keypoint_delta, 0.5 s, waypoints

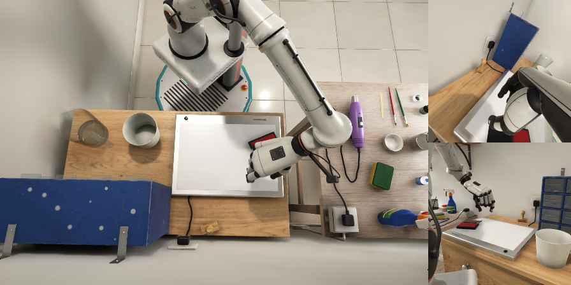R 165 840 81, -2 98 -20, -98 -5 -18, 33, tips 21 28 177, 21 105 178, 9 62 105, -14 57 94, -31 55 85. Camera 944, 0 97 24, 100 0 0

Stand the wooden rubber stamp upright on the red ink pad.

R354522417465460394467465442t500500500i500500500m500500500r500500500l501500499
